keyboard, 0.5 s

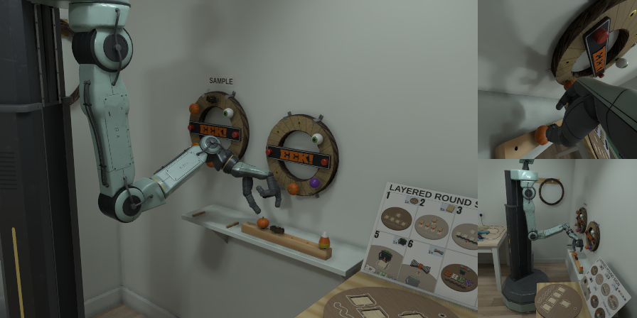R 95 465 1392, 31 92 -25, 95 -31 6, 28, tips 19 24 148, 19 89 150, 8 52 89, -14 49 80. Camera 566, 0 22 98, 100 -1 0

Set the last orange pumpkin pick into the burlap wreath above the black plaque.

> a11 f10 s1 k17 q5 j10
